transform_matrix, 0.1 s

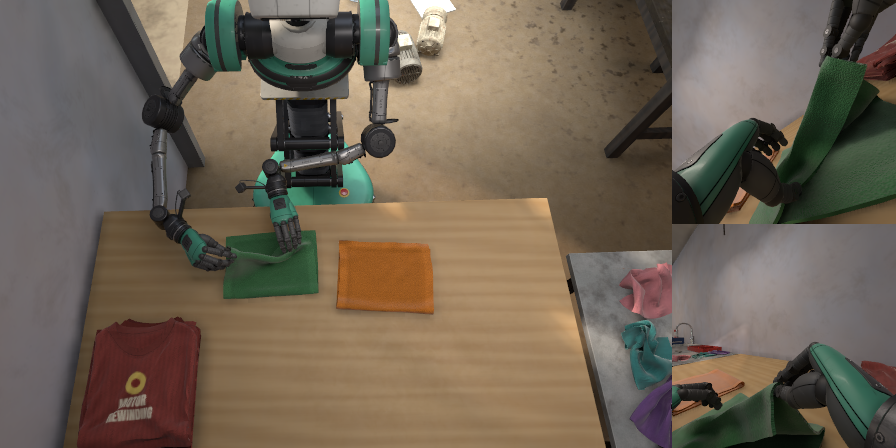R 614 -199 928, 17 84 -51, 78 19 59, 0, tips 16 40 125, 23 53 126, 4 51 126, -13 47 122, -27 49 109. L 545 -60 845, 65 16 -75, -72 -19 -66, 58, tips 15 -11 124, 21 -83 125, 4 -84 125, -13 -82 122, -28 -84 110. Base. Camera 1066 82 2176, -40 1 -92, 2 100 0
right matrix: -0.599 0.782 0.175 0.614 0.499 0.193 0.845 -0.199 0.627 0.593 -0.506 0.928; gripper: 0.000; thumb: 0.016 0.040 0.125; index: 0.023 0.053 0.126; middle: 0.004 0.051 0.126; ring: -0.013 0.047 0.122; little: -0.027 0.049 0.109
left matrix: 0.244 -0.724 0.645 0.545 -0.970 -0.187 0.158 -0.060 0.006 -0.664 -0.747 0.845; gripper: 0.058; thumb: 0.015 -0.011 0.124; index: 0.021 -0.083 0.125; middle: 0.004 -0.084 0.125; ring: -0.013 -0.082 0.122; little: -0.028 -0.084 0.110
base: 0.000 0.000 0.000

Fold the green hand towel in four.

right matrix: -0.599 0.782 0.175 0.614 0.499 0.193 0.845 -0.199 0.627 0.593 -0.506 0.929; thumb: 0.016 0.058 0.119; index: 0.021 0.041 0.122; middle: 0.004 0.046 0.123; ring: -0.013 0.048 0.122
left matrix: 0.245 -0.724 0.645 0.540 -0.970 -0.187 0.158 -0.051 0.006 -0.664 -0.748 0.846; ring: -0.013 -0.083 0.122; little: -0.028 -0.086 0.109
